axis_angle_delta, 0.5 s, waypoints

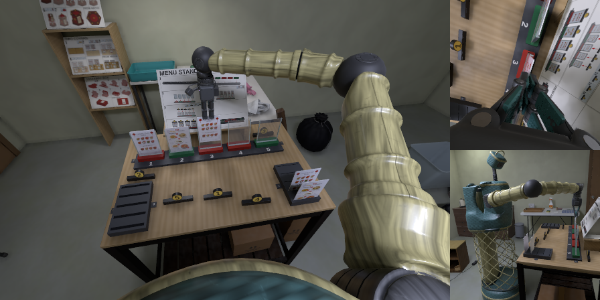R 823 -186 204, 0 0 -100, 99 -16 0, 1. Base. Head -19 44. Camera 128 -27 672, 68 -23 -69, -32 -95 0

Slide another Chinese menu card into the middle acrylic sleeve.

position: 0.0 0.0 -4.0; rotation: -0.17 -0.97 0.15 0.2; gripper: 0.0
base: 0.0 0.0 0.0
